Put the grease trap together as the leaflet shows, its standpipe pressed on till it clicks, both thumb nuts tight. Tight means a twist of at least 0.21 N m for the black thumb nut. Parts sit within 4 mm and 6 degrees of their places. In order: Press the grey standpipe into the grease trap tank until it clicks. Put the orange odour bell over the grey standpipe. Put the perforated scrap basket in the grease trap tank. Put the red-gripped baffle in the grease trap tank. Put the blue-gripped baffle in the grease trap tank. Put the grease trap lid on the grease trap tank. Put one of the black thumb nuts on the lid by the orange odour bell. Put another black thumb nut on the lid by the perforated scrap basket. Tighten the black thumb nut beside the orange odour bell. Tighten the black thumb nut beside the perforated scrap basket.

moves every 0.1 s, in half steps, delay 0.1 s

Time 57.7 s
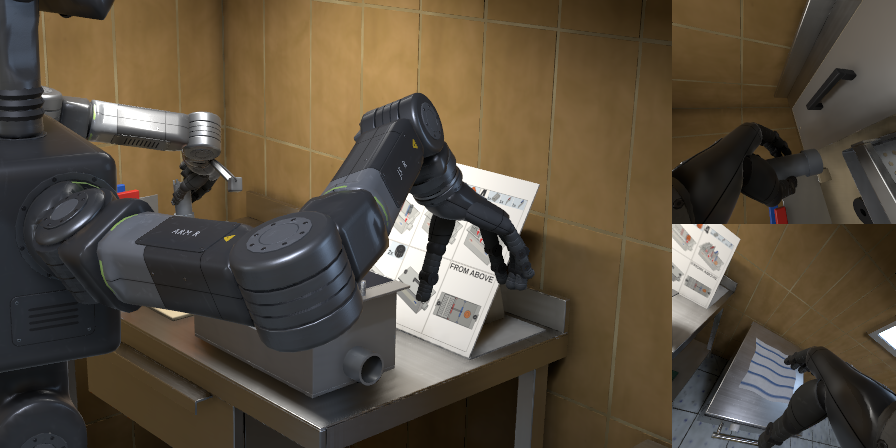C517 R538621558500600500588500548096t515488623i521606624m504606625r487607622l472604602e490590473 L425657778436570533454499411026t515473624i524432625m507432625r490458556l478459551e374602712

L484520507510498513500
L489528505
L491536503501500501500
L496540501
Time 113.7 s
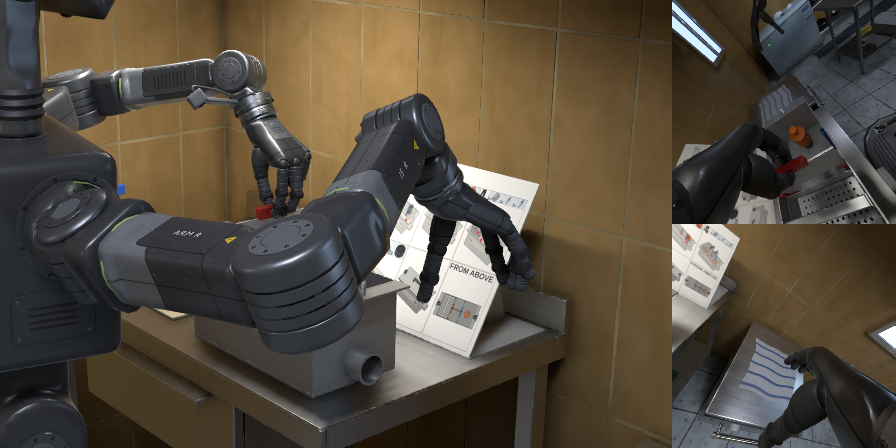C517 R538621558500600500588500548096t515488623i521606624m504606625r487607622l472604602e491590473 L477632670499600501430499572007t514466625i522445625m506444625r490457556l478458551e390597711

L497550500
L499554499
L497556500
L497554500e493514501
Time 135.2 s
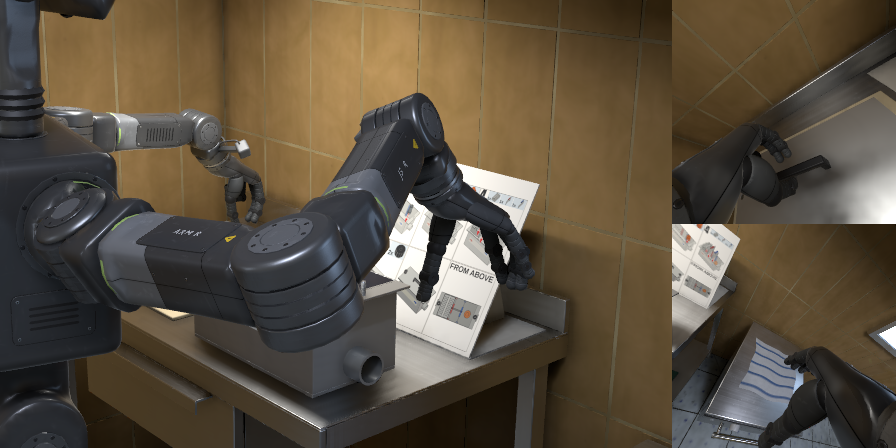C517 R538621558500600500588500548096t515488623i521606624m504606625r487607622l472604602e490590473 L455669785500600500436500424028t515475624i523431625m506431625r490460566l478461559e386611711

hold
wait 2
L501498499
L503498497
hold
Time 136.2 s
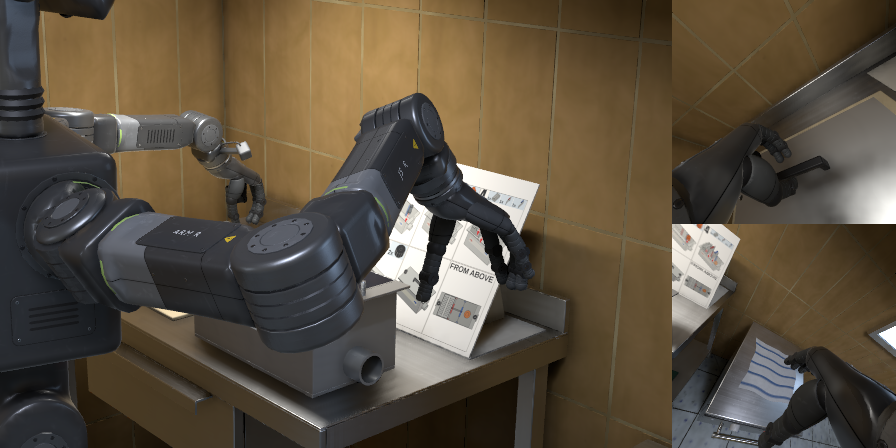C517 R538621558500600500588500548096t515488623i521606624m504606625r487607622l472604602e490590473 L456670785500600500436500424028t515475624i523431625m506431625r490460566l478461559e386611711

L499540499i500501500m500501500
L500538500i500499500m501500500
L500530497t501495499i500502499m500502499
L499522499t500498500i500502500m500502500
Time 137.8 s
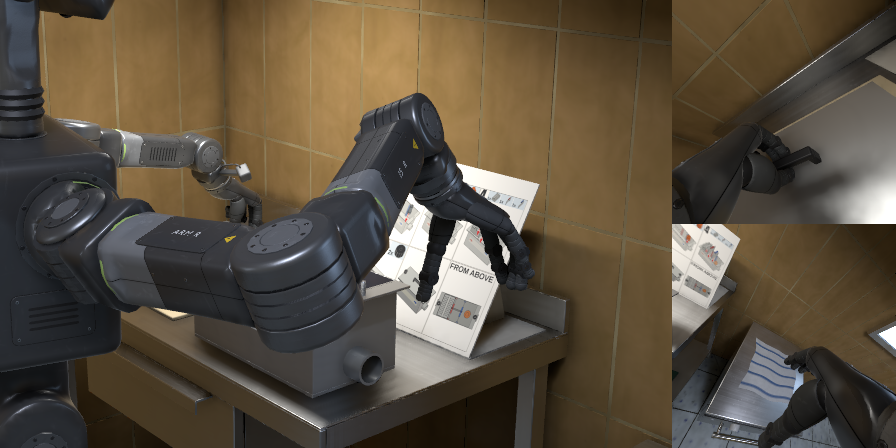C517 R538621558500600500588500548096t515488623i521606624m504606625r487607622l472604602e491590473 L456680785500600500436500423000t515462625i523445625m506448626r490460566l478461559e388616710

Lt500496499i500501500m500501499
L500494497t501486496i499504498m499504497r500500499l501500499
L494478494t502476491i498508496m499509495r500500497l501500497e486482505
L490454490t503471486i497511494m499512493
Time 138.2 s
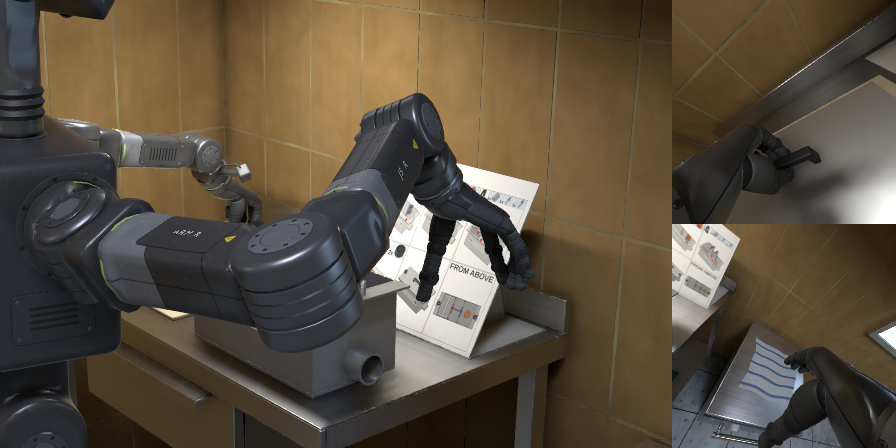C517 R538621558500600500588500548096t515488623i521606624m504606625r487607622l472604602e491590473 L455680785499600500435499424000t515458624i524447625m506450624r490460565l479461558e387615711

L485418487t503473487i497513494r500500497
L478390480t503475488r500500497l501499498
L472370471l501499498
L472370463r500500497l500499498
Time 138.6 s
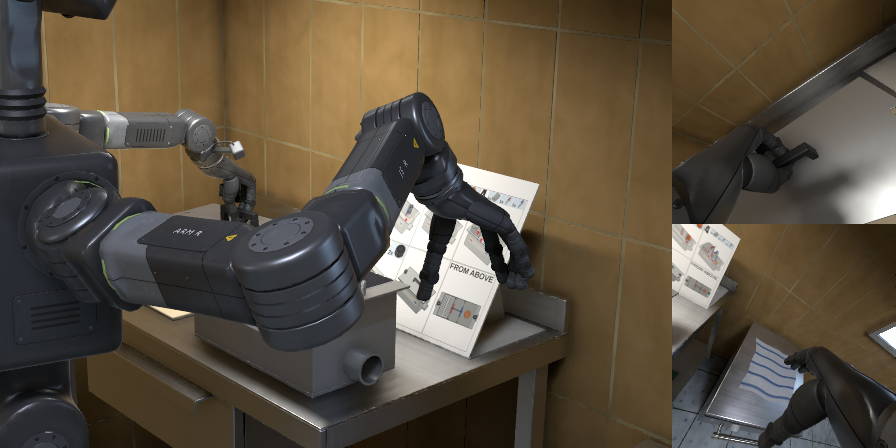C517 R538621559500600500588500548096t515488623i521606624m504606625r487607622l472604602e490590473 L451663782500600500436500423000t515457623i523447624m503453623r490460561l479460555e376607712

L475376454
L480388444m502508495r500499497l500500498
L485404426
L492420408t502475488r500499498l500499498
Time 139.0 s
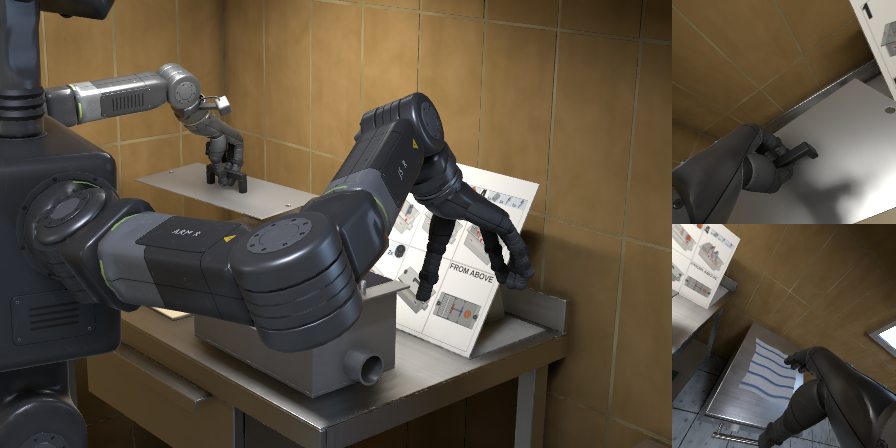C517 R538621559500600500588500548096t515488623i521606624m504606625r487607622l472604602e490590473 L447644773500600500436500423000t515457623i523447624m503453623r490459558l479460553e367602711

L502440393
L512458386
L522472382499500501500i497513494r499499499l500499499e487490498
L531478382
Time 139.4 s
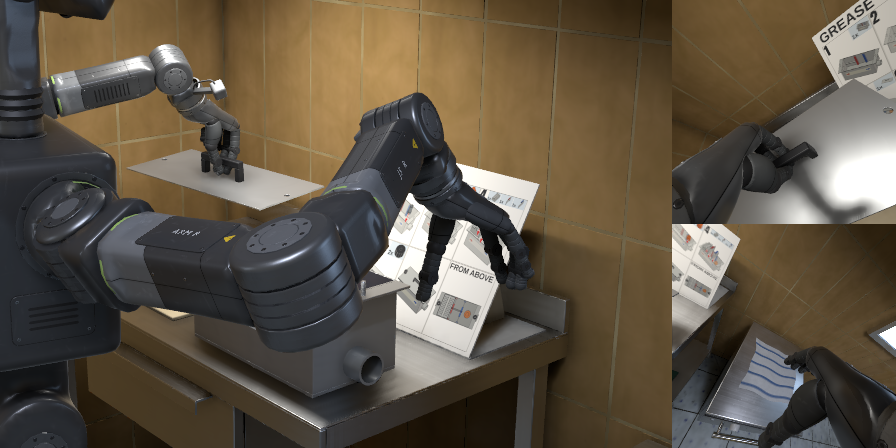C517 R538621558500600500588500548096t515488623i521606624m504606625r487607622l472604602e490590473 L449635749500600500436500423000t515457623i523447624m503453623r490459557l478458552e358600709

L536480385
L539486385
L539486385
Re500502500 L541488386e547492508
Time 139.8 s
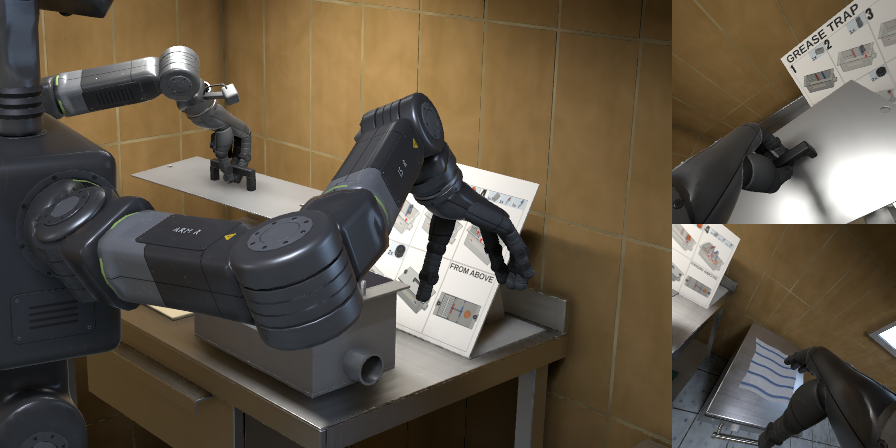C517 R538621559500600500588500548096t515488623i521606624m504606625r487607622l472604602e490589473 L456633727500600500436500423000t515457623i522447624m503453622r490458556l478458551e363599710

L543488386e559490510
L543488386t501476488m502509495r500499499e569488508
L543490386e576492507
L543490389e588488502
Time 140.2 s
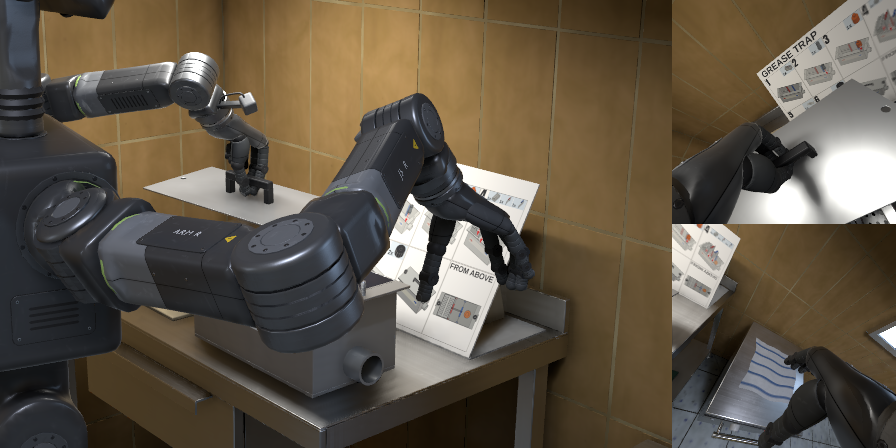C517 R538621558500600500588500548096t515488623i521606624m504606625r487607622l472604602e491590474 L464633707500600500436500423000t515456623i522447624m505453623r490458556l478458551e372598712

L543492389m499507497e596486496
L543490389e603484489
L542492391e604486484
L540494392e607484475
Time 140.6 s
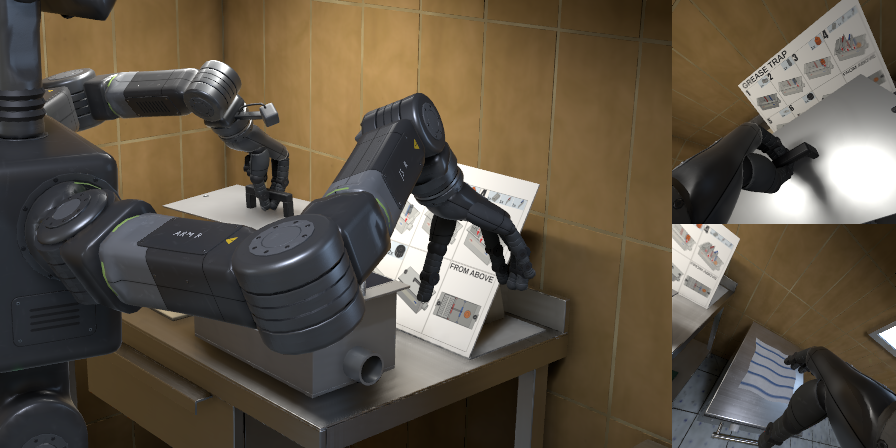C517 R538621558500600500588500548096t515488623i521606624m504606625r487607622l472604602e491590474 L474633685500600500436500423000t516456623i522447624m507452624r490457556l478458551e390596711

L537496400
L532504412
L523506437t499476489m499508495
L512508463
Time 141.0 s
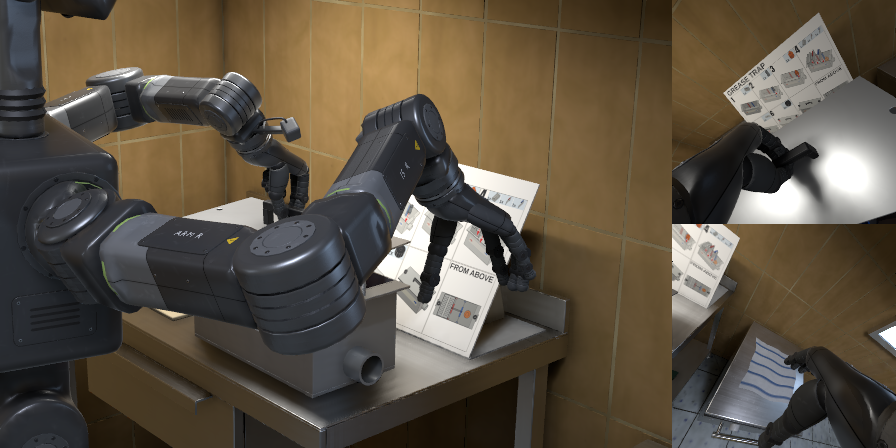C517 R538621558500600500588500548096t515488623i521606624m504606625r487607622l472604602e491590473 L482635665499600500436499423000t516457623i522447624m507452624r490457556l478458551e414595705

L503506483
L497504494
L497500500
L497496500
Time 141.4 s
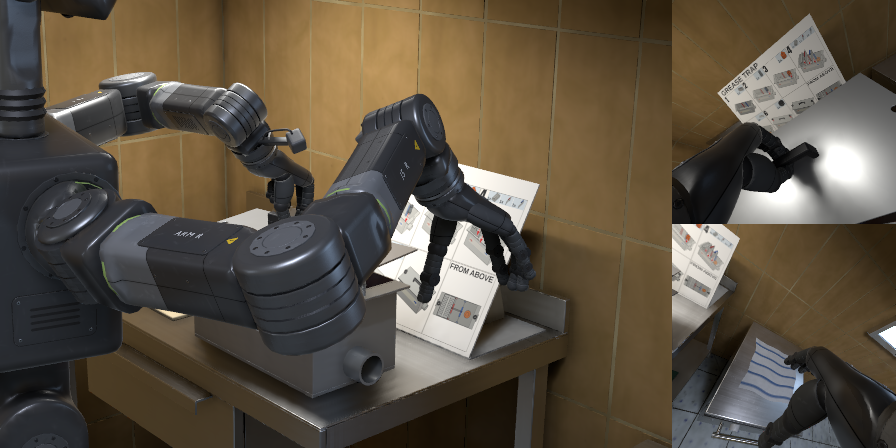C517 R538621558500600500588500548096t515488623i521606624m504606625r487607622l472604602e491590473 L483637663499600500436499423000t516457624i522447624m508452624r490457556l478458551e416596704

L497494500
hold
Lt498475488i498512495
hold
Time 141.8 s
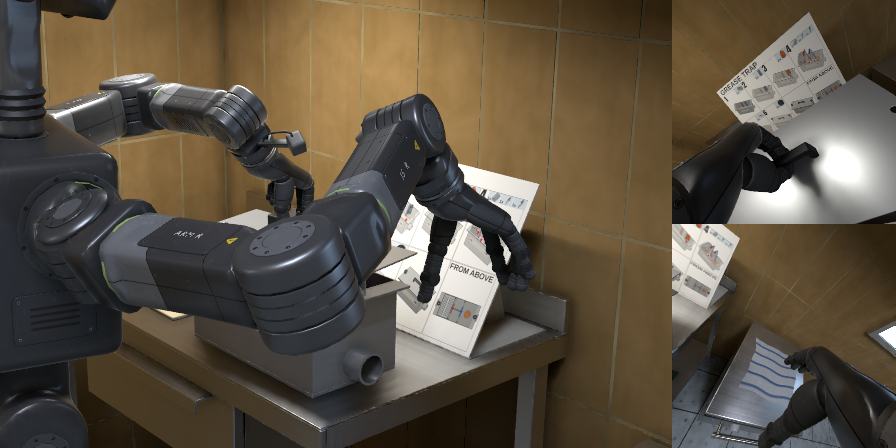C517 R538621558500600500588500548096t515488623i521606624m504606625r487607622l472604602e490590473 L483638663499600500436499423000t516457624i522447624m508452624r490457556l478458551e416596704

hold
L497490500501498499500
hold
L497492500500502500500m497509495
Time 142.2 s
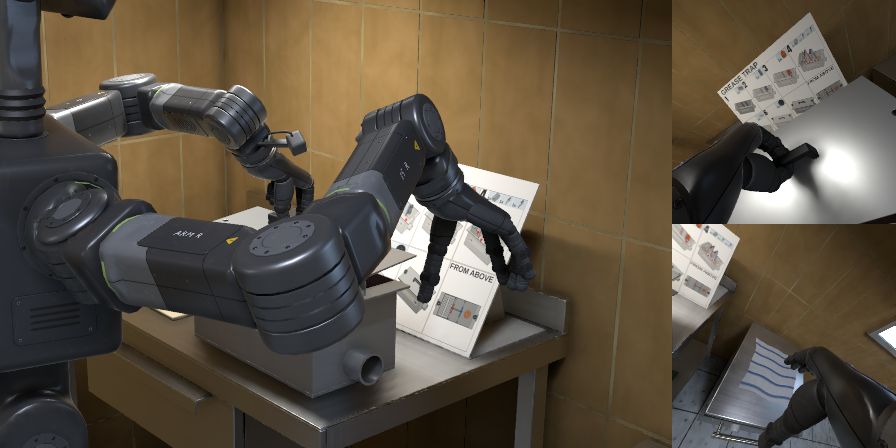C517 R538621558500600500588500548096t515488623i521606624m504606625r487607622l472604602e491590473 L483638663500600500437500423000t516457624i523447624m508452624r490457556l478458551e416596704

L494492500500504500500
L492494500500506500500
L492494500500508497500t499476489m501511494
L493494498500508497500
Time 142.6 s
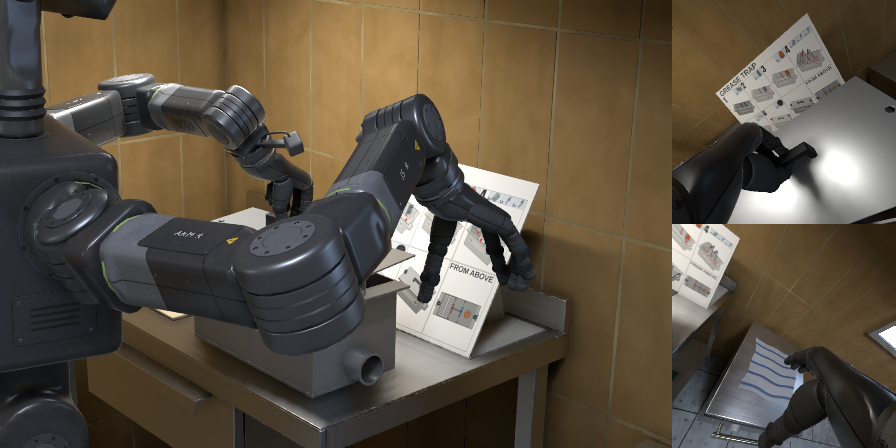C517 R538621558500600500588500548096t515488623i521606624m504606625r487607622l472604602e491590473 L482638663499600500434499425000t514456623i522447624m503452623r490457556l478458551e415596704

L493492498500508500500
L496494498
L497498500
L497502500
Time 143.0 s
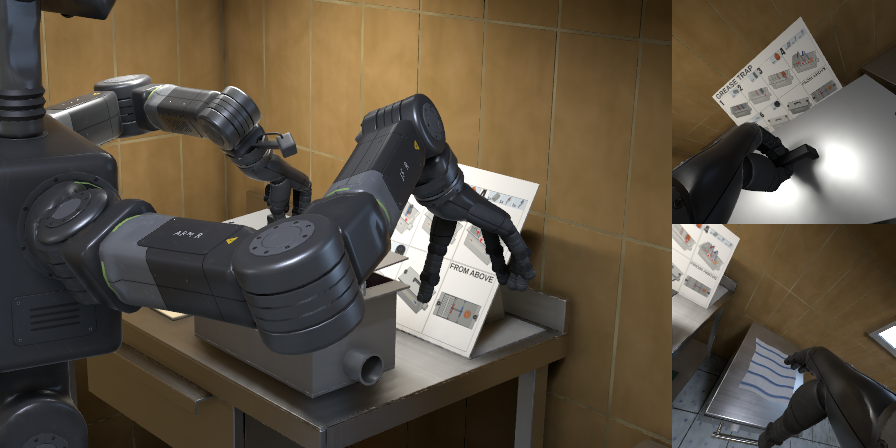C517 R538621558500600500588500548096t515488623i521606624m504606625r487607622l472604602e491590473 L482639663499600500431499428000t514456624i523447624m506452624r490457556l478458551e414597705

L497502500
L496504498
L497504500
L497504500
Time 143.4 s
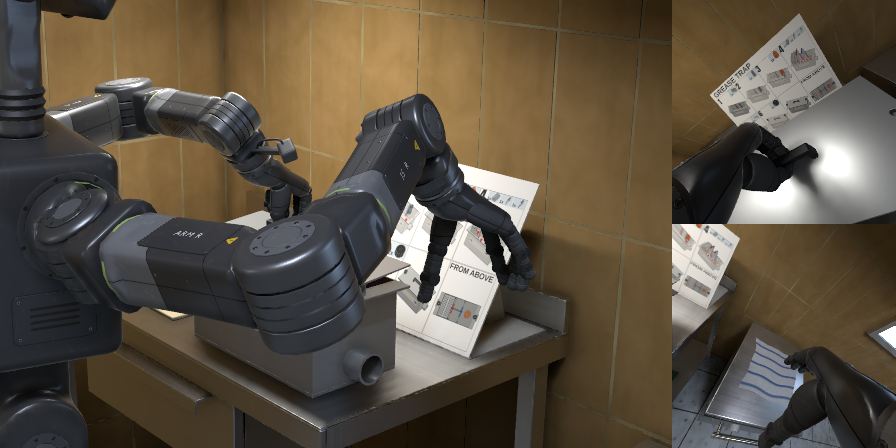C517 R538621558500600500588500548096t515488623i521606624m504606625r487607622l472604602e491590473 L482641662499600500431499428000t515456624i523447624m506452624r490457556l478458551e414598705

L497502500
L497502500
L497502500
L497502500
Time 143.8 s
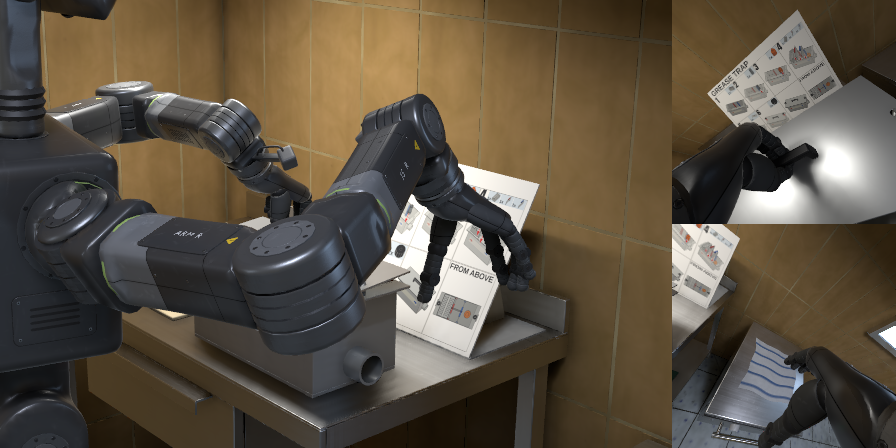C517 R538621558500600500588500548096t515488623i521606624m504606625r487607622l472604602e491590473 L482644662499600500431499428000t515456624i523447624m506452624r490457556l478458551e414600705

L497502500e499498501
L497502500e499498501
L497502500e499500501
L497504500e499504501
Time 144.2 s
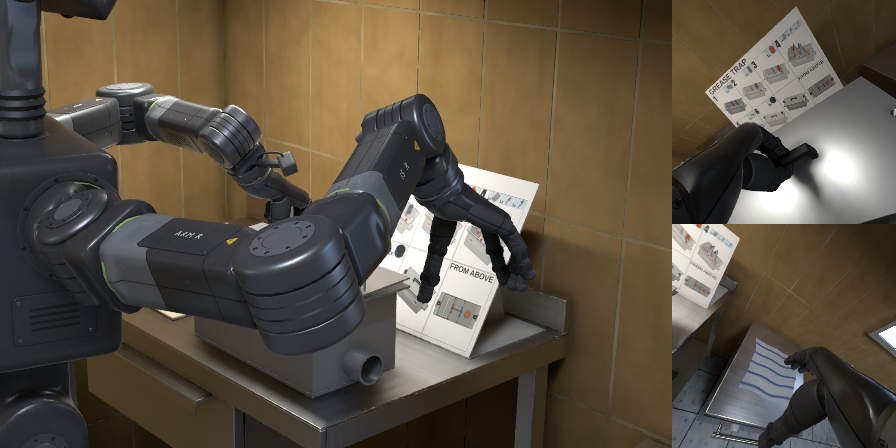C517 R538621558500600500588500548096t515488623i521606624m504606625r487607622l472604602e491590473 L482646662499600500431499428000t515456624i523447624m506452624r490457556l478458551e414600705

L497504500e499504501
L497504500501500499500e501504499
L497506500e501504499
L497492500
